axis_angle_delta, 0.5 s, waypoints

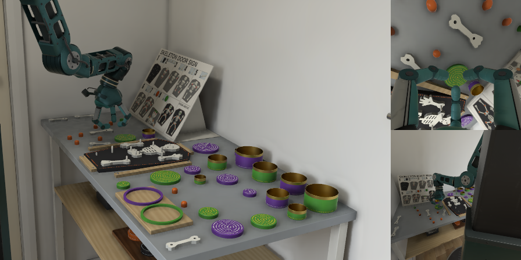R 222 365 51, 11 25 -96, 73 64 25, 31, tips 0 -24 136, 21 12 137, -21 12 136. Base. Camera 658 -1321 593, -9 95 -30, 99 10 4

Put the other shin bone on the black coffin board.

position: -2.9 3.0 0.0; rotation: -0.21 0.24 -0.95 50.6; gripper: 3.1; thumb: 0.0 0.0 0.0; index: -0.1 0.0 0.0; middle: 0.0 0.0 0.0
base: 0.0 0.0 0.0
